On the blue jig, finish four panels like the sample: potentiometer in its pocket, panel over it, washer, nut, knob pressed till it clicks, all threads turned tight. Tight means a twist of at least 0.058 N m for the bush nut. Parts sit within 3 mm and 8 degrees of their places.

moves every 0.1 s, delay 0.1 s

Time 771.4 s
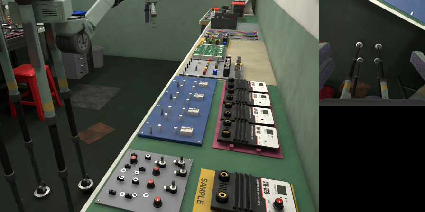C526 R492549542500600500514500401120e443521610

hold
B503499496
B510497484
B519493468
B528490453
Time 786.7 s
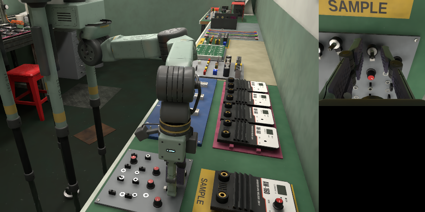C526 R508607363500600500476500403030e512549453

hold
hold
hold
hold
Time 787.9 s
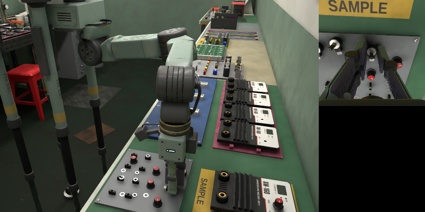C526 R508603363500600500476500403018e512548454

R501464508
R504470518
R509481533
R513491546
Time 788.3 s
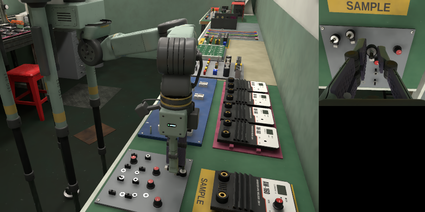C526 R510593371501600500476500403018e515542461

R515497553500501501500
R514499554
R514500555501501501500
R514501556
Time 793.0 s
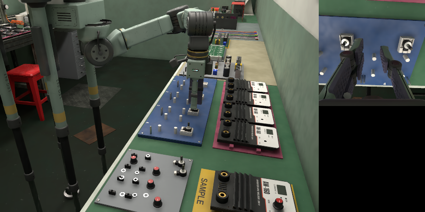C526 R528592436500600500480500402028e523540526

R488500447500491499500
R488500447500491499500
R488500447499491500500
R488500447499491500500
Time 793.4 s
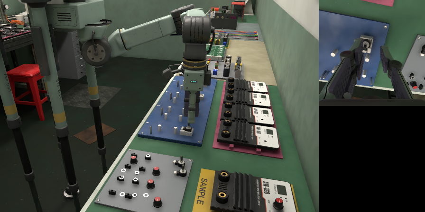C526 R523592413500600501493501400028e525538503

R488500449499491499500
R488502449499491499500
R490507453499492500500
R492513462499493500500
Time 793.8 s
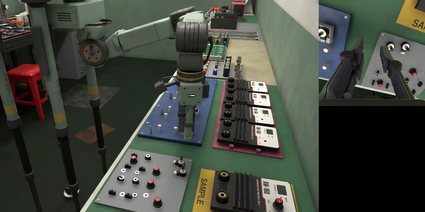C526 R518593393500600501506501400028e522538482

R496515478
R498514490
R500508497
R500503500500499500500
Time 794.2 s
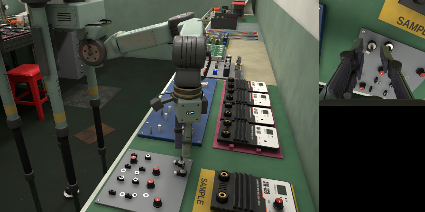C526 R516599386500600500509500400028e522541476

hold
R500500500500500500500
R500502500
R500508500
R500514501500499500500
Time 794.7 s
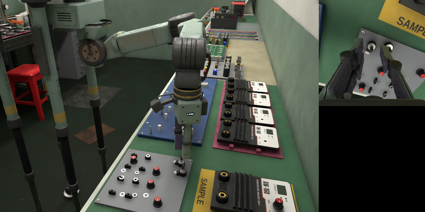C526 R516599386500600500510500400028e522542476

R500514501
R500509501
R500504500
hold
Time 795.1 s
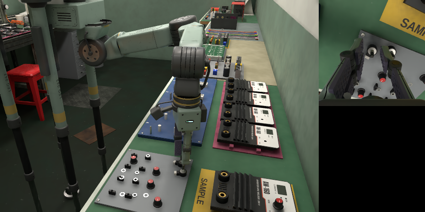C526 R516604387500600500511500401028e522544477

R500500500500500500472
hold
hold
hold
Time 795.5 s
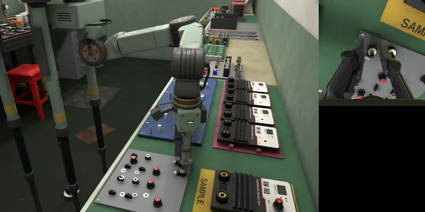C526 R516604387500600500511500401020e522544477

hold
hold
hold
hold
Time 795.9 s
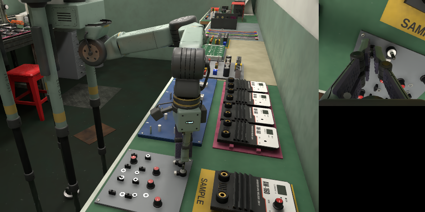C526 R516604387500600500511500401005e522544477

hold
hold
hold
hold
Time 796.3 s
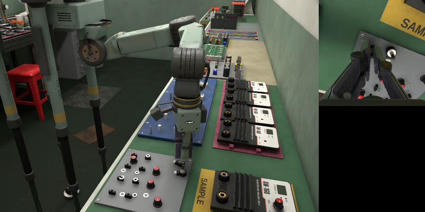C526 R516604387500600500511500401004e522544477

R501485501
R501471504
R503465513
R506470524500499500500
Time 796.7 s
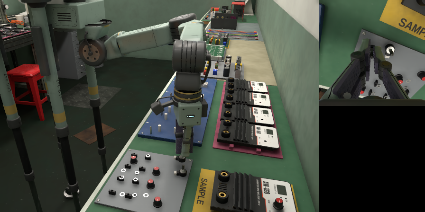C526 R517596388500600500511500401004e522539479

R510481536500498500500
R513490547500498500500
R514498551500498501500
R514500553501498501500
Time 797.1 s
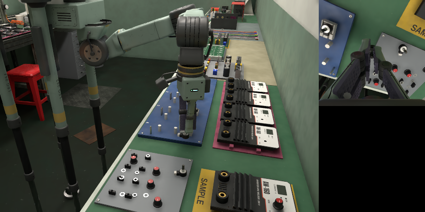C526 R521589404501600499513499401004e524536497

R513501553501498501500
R513500552501498500500
R514500553501498500500
R514500552e490499549
